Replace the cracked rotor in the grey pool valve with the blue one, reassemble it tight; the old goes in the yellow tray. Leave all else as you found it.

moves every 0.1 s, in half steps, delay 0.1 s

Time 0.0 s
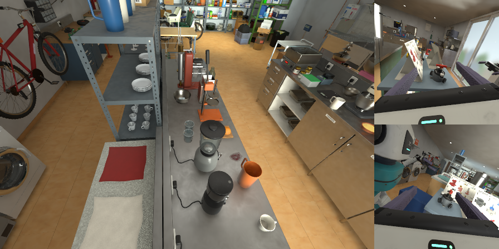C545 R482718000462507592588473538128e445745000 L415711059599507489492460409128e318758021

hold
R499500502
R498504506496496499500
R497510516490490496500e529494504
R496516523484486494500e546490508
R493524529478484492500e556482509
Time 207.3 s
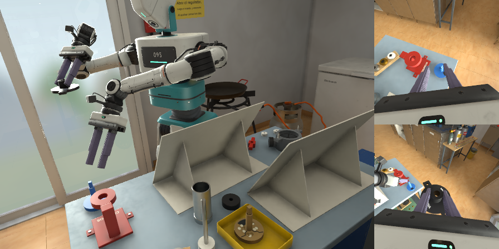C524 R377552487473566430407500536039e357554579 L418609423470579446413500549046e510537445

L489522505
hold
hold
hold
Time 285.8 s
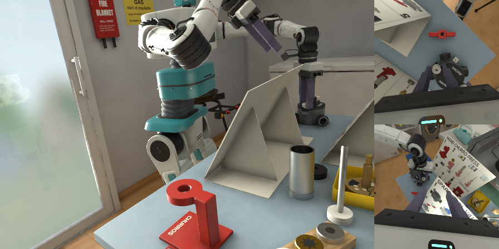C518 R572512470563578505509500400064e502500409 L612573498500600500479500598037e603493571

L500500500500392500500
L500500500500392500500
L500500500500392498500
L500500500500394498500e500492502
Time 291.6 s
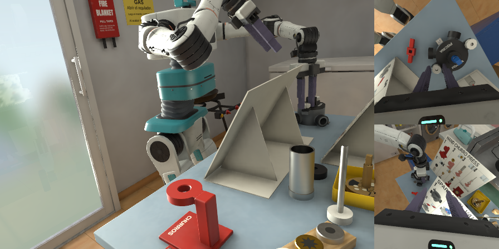C518 R572512470563578505509500400064e502501409 L612573498500600500593500536037e603493572

L500500500500402500500
L500500500500394500500
L500502500500392500500
L500500500500392500500
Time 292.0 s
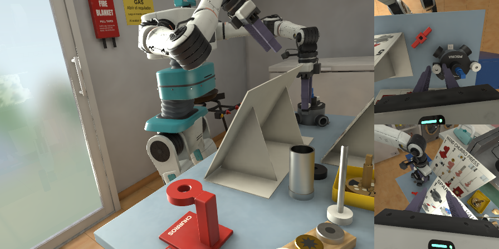C518 R572512470563578505509500400064e502500409 L612573498500600500550500587037e603493571

L500500500500392500500
L498500500500392500500e500494500
L498500500498392500500
L500500500498392500500
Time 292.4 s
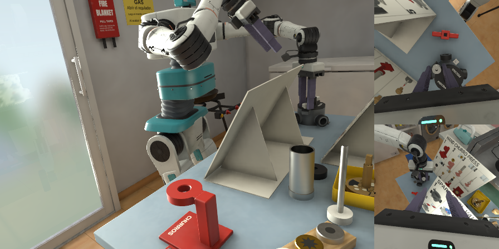C518 R572512470563578505509500400064e502500409 L612573498500600501469499595037e603493571

L502500500500392500500
L502500500500392500500
L500500500500394500500
L500500500500394500500
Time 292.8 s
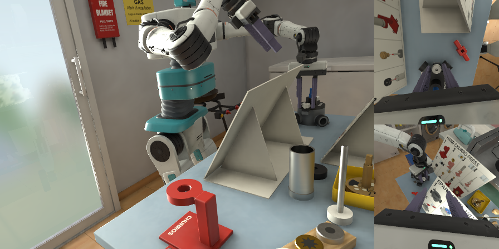C518 R572512470563578505509500400064e502500409 L612573498500600500409500541037e603493572

L500500500500392500500
L500500500500392500500e500492502
L500500500500392500500
L500500500500392500500
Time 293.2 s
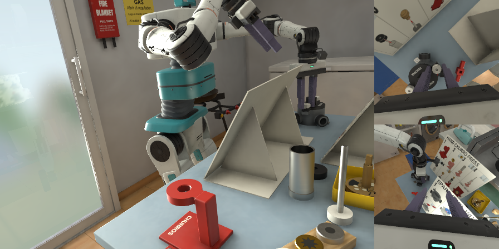C518 R572512470563578505509500400064e502501409 L612573498500600500408500461037e603492572

L500500500500392500500
L500500500500392500500
L500500500500392500500
L500500500500392500500
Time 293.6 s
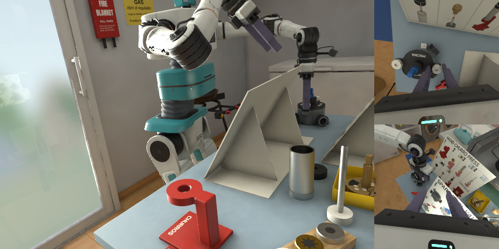C518 R572512470563578505509500400064e502501409 L612573498500600500467499406037e603492572

L500500500500392500500
L500500500500392500500
L500500500502394500500
L500500500502394500500e499490494
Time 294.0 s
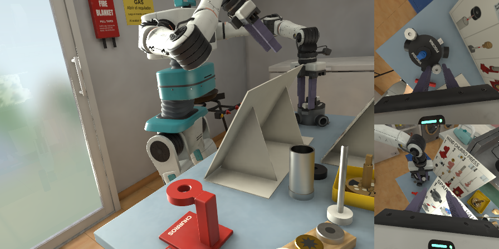C518 R572512470563578505509500400064e502501409 L612573498500600499547499412037e603492572

L500500500500396500485
L500498500500414500500
L500500500500438500500
L500500500500468500500
